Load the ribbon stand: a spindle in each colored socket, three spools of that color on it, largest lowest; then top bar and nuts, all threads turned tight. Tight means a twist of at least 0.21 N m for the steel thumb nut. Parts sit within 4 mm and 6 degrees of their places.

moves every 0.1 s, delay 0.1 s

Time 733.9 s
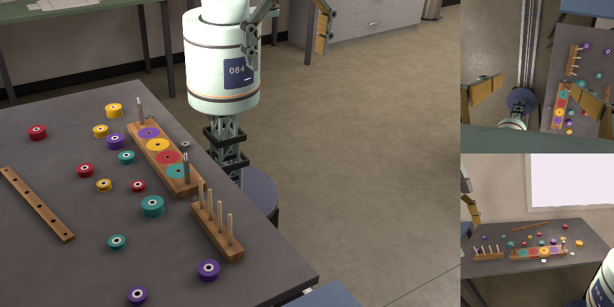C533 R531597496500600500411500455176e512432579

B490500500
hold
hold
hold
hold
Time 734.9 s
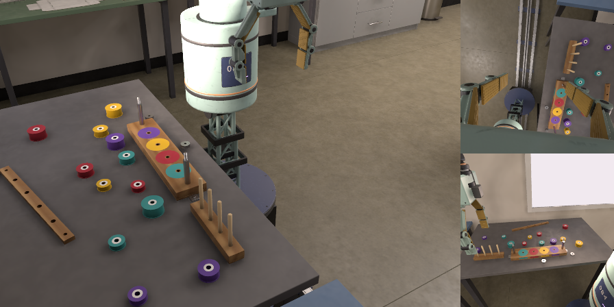C533 R519607494500600501411501454142e507438574

R464536478499500500460
R465535479499499501460
R465535478498499501460
R465536478498500501460
R464535479498500501460
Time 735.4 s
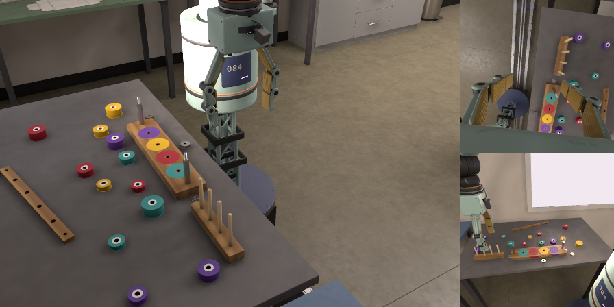C533 R502625483501600502411502453128e499448558

R464536478498500501460
R465536479498500502460
R467534479498500502460
R470532482498499501460
R479527488498500501462
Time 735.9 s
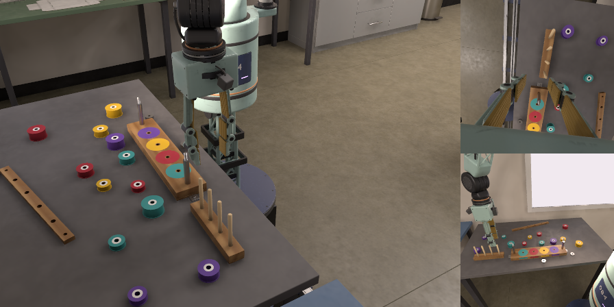C533 R484644472501600502412502453057e488463542

R488521493
R496510496
hold
hold
hold
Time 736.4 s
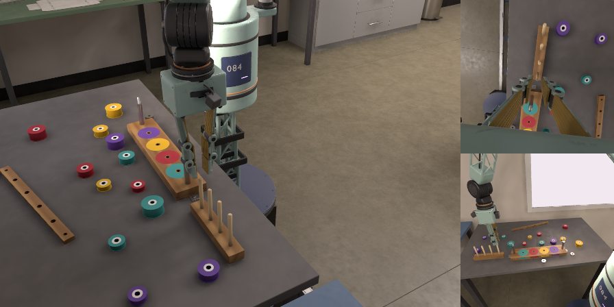C533 R479651469501600501412501453026e484470536

R500511500
R500521500
R500526500
R500521500
R501511500
